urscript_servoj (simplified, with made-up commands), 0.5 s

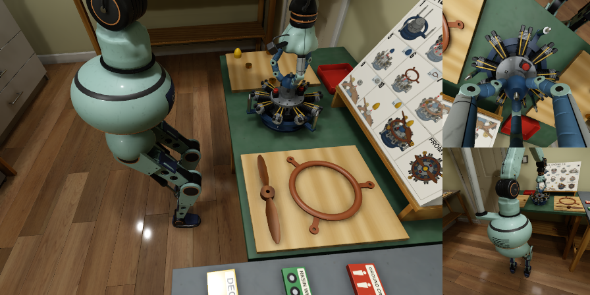R joints 21 22 107 4 44 -113, 424 -168 940, -1 0 -100, 0 100 0, 35, tips 0 -26 146, 23 12 146, -21 13 146. Torso joints 269. Base. Camera 194 -765 1342, 3 67 -74, 100 -8 -4
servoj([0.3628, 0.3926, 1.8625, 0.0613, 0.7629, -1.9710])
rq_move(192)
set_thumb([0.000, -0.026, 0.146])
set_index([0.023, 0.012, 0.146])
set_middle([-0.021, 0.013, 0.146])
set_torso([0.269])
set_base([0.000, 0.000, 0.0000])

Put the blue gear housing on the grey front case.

servoj([0.3592, 0.4400, 1.8762, 0.0659, 0.6994, -1.9733])
rq_move(218)
set_thumb([0.000, -0.009, 0.139])
set_index([0.000, 0.002, 0.134])
set_middle([-0.001, 0.001, 0.135])
